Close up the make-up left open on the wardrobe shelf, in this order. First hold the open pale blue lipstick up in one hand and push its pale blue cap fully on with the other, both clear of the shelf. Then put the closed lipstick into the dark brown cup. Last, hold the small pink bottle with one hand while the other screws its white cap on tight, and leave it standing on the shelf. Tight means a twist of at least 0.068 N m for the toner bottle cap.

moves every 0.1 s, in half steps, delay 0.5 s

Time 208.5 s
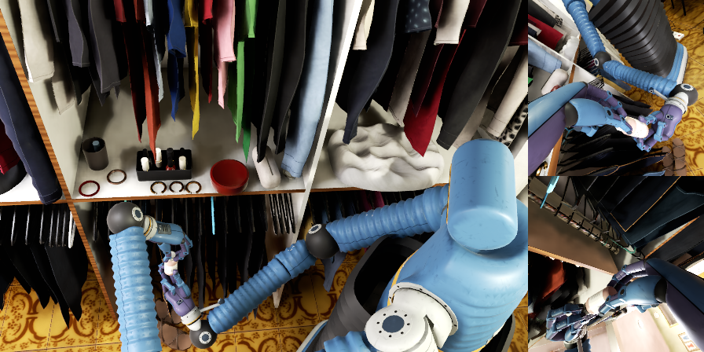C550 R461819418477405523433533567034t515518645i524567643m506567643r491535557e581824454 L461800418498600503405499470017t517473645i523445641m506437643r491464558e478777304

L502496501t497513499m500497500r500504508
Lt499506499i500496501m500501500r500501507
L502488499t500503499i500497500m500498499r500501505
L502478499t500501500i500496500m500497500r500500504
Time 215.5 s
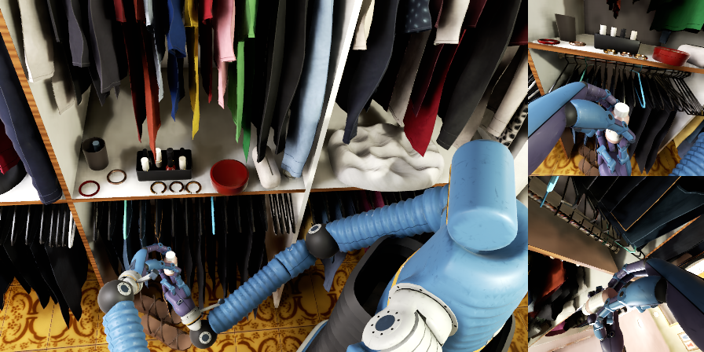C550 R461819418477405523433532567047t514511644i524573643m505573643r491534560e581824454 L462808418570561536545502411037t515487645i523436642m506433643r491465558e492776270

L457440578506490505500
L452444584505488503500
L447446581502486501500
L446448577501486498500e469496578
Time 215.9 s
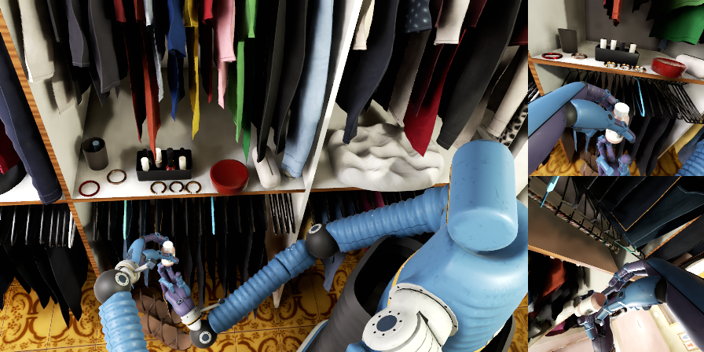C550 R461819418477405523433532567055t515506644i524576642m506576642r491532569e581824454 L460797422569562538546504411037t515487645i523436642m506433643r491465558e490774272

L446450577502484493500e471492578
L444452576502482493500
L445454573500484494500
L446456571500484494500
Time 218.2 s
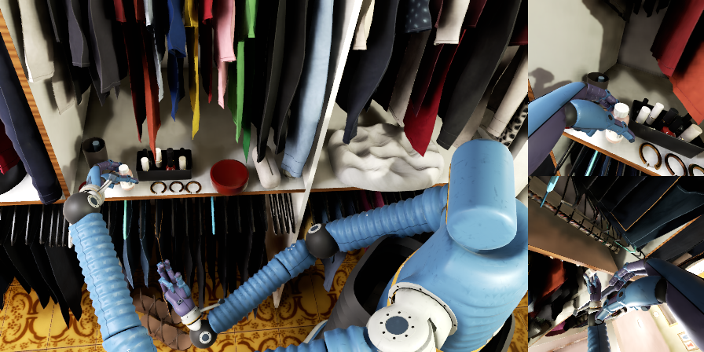C550 R461819418477405523433532567056t515506644i524577642m506577642r491531570e581824454 L425773469559555559570502428036t514486646i523436642m506433643r491464558e472771319

L505516509502500508500
L504510505t500486500i499510497
L505506503
L504502501
hold
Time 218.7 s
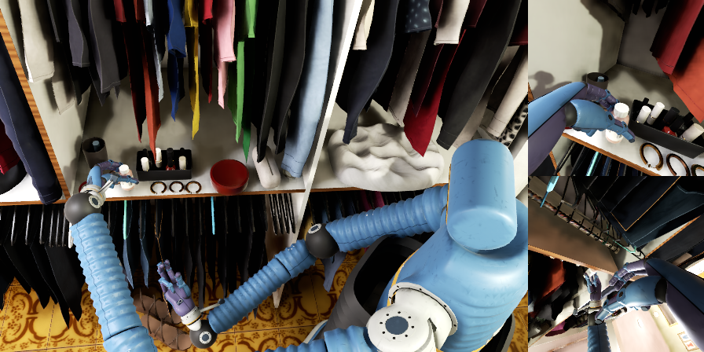C550 R461819418477405523433532567056t515506644i524577642m506577642r491531570e581824454 L425774470558556559569504428036t514486646i523436642m506433643r491464558e473772319

L502502501500500500500
hold
hold
Lt500493501i500505499m500507498
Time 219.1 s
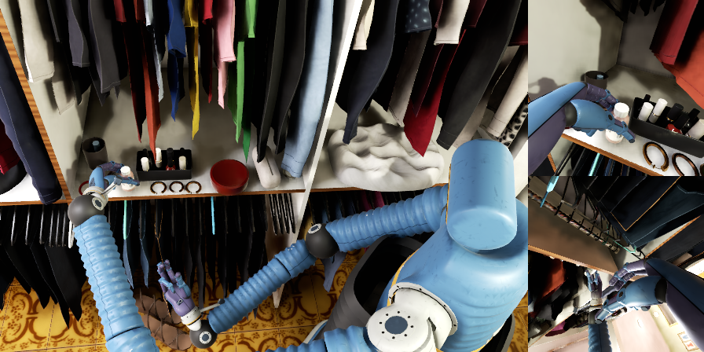C550 R461819418477405523433532567056t515506644i524577642m506577642r491531570e581824454 L425777471556558560569507428037t515487645i523436642m506433643r491464558e473774319

Lt499500500i500501500m500501500
Lt500501500i500499500m500499500
L504500501
Lt500499500i499499499m500500499
Lt499500500m500500499
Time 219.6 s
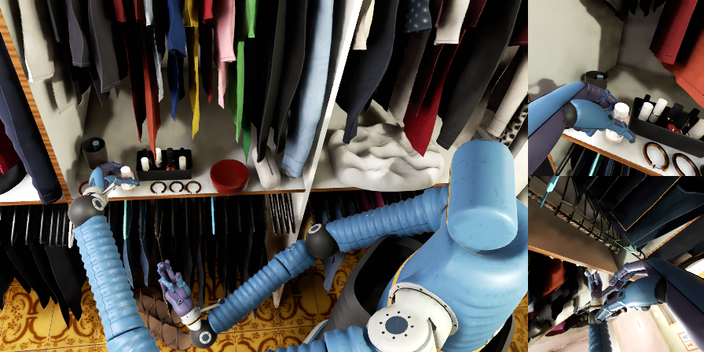C550 R461819418477405523433532567056t515506644i524577642m506577642r491531570e581824454 L425777471556557560569507428037t515487645i523436642m506433643r491464558e473774319

Lt500504499i499495499m500496499r500500501
Lt500508499i500489500m499491499r500502506
Lt500509498i500489500r500504508
Lt500504499i501495500m500497500r500504508
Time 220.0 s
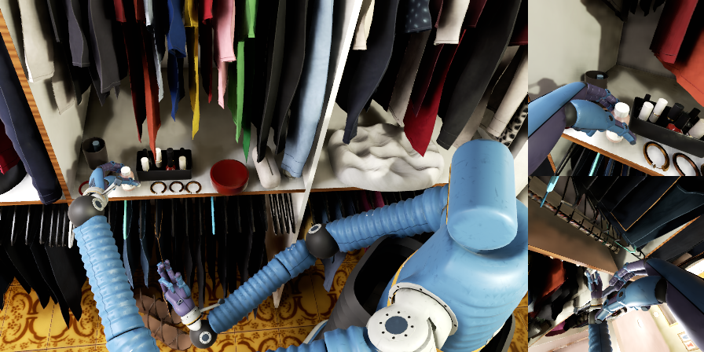C550 R461819418477405523433532567056t515506644i524577642m506577642r491531570e581824454 L425777471556557560569507428043t515490645i524434643m506430643r491464558e473774319

L501494498t500502499i501497500m501499500r500502506
L496492493r500500504
L487488483t500499500i500499500m500499500
L477484472t500498500
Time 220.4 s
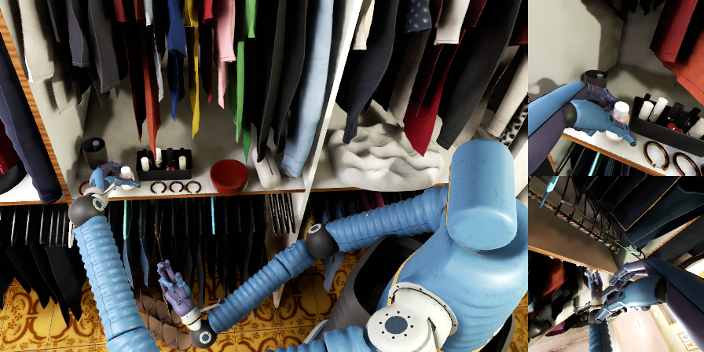C550 R461819418477405523433532567056t515506644i524577642m506577642r491531570e581824454 L425778471556558560569507428052t515494644i523428642m506426642r491465560e473774319

L469480459r500500501
L463478448t500499500e500490479
L461474439e501488475
L459470435e501488475
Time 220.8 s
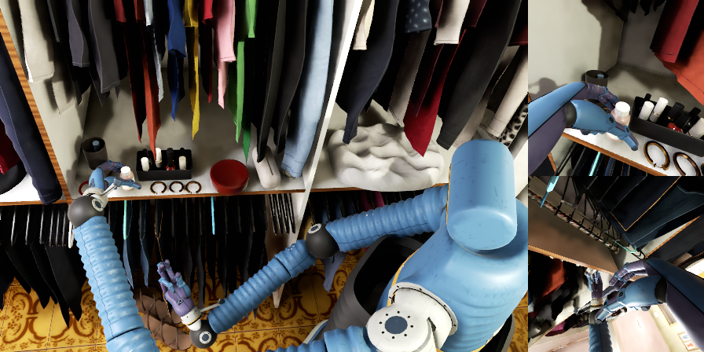C550 R461819418477405523433532567056t515506644i524577642m506577642r491531570e581824454 L424777470556558560569507428062t515499643i524421642m507421642r491469569e473774319

L466474443
L480482460
L489488476
hold
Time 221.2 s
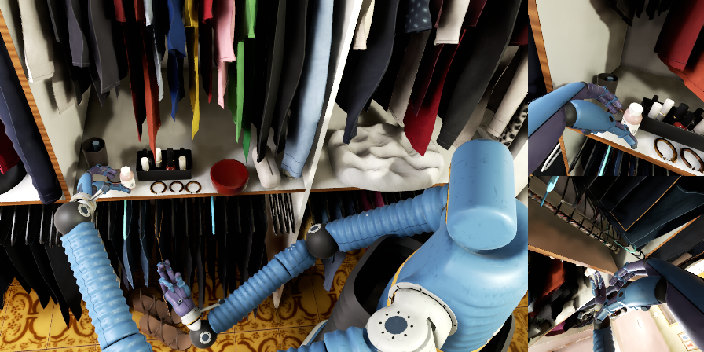C550 R461819418477405523433532567056t515506644i524577642m506577642r491531570e581824454 L418775462556557560569507428060t515496643i524421642m506421642r491468570e473772315

hold
hold
hold
hold
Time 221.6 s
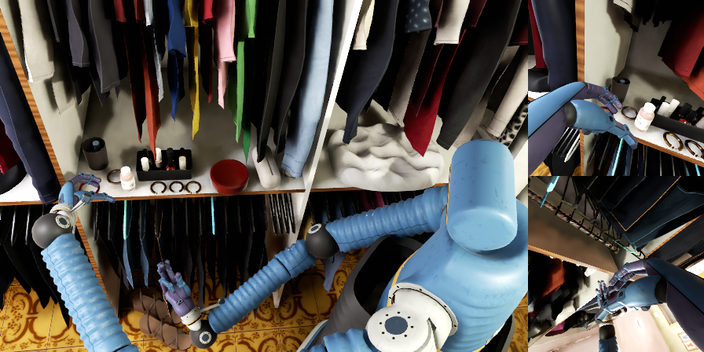C550 R461819418477405523433532567056t515506644i524577642m506577642r491531570e581824454 L411770450556557560569507428060t515496643i524421642m506421642r491468570e473770310

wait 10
L502494501
hold
hold
L504496501
hold
hold
hold
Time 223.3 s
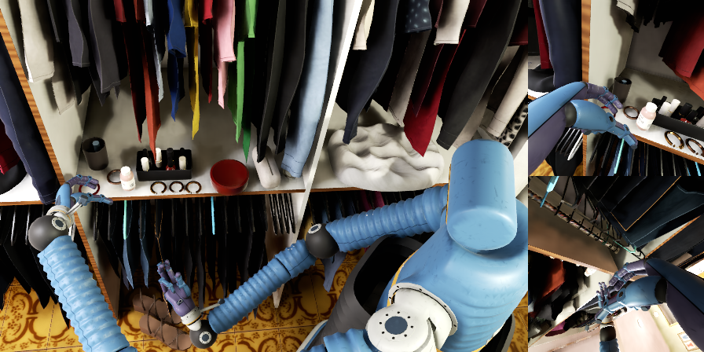C550 R461819418477405523433532567056t515506644i524577642m506577642r491531570e581824454 L410770449556558560569507428060t515496643i524421642m506421642r491468570e474770309

hold
hold
hold
hold
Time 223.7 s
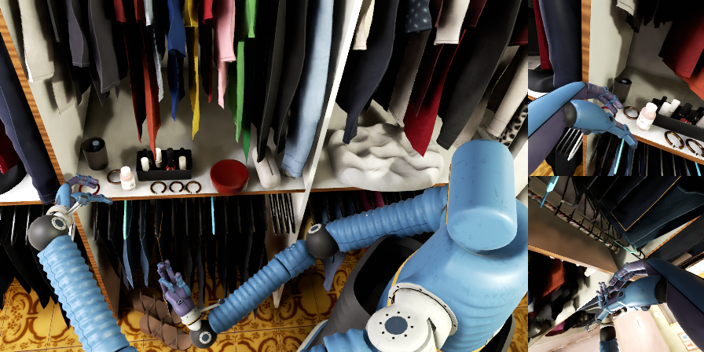C550 R461819418477405523433532567056t515506644i524577642m506577642r491531570e581824454 L410770449556557560569507428060t515496643i524421642m506421642r491468570e473769309

done
